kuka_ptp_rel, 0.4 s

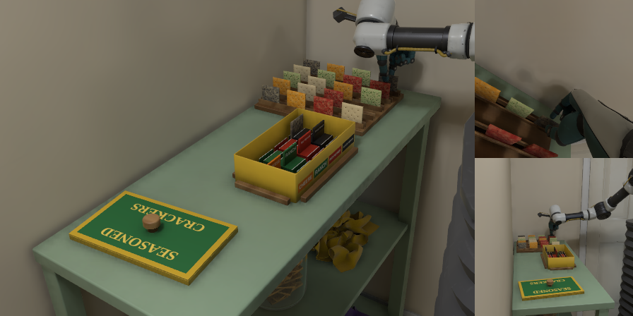R joints 5 50 74 8 -91 100, 312 -691 63, -3 -9 -100, -34 -94 9, 5, tips 15 32 125, 15 61 125, 6 43 74, -10 41 66, -21 39 60. Torso joints 428. Base. Camera 186 629 589, 33 -80 -50, -93 -35 -5

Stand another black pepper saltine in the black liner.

PTP_REL {A1 -0.86, A2 0.74, A3 0.93, A4 1.03, A5 0.34, A6 0.41}
GRIP(5.2)
